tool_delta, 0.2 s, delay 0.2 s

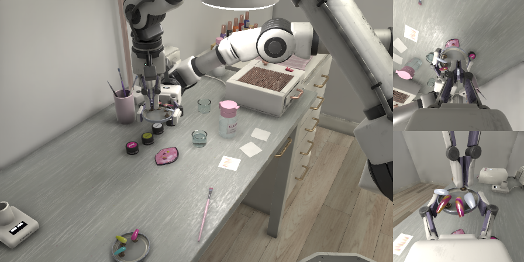R -99 467 740, -15 0 -99, -99 0 15, 75. L -109 421 740, -1 100 2, -99 -1 -11, 4. Camera 610, 0 56 83, 100 0 0

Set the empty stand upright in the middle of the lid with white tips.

R500500500500500500490 L500500518499500500515
